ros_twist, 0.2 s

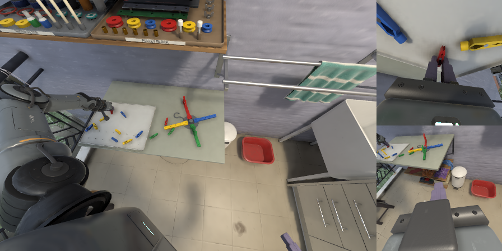R 310 -327 229, 49 76 -43, 84 -55 0, 0. L 260 833 23, 28 38 -88, -81 59 0, 15. Base. Camera 209 40 807, 35 29 -89, 63 -77 0

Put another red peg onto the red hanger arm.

right_twist: {linear: {x: 0.000, y: 0.000, z: 0.000}, angular: {x: 0.00, y: 0.00, z: 0.00}}
right_gripper: {position: 0.000}
left_twist: {linear: {x: 0.000, y: 0.000, z: 0.045}, angular: {x: 0.00, y: 0.00, z: 0.00}}
left_gripper: {position: 0.000}
cmd_vel: {linear: {x: 0.000, y: 0.000}, angular: {z: 0.00}}
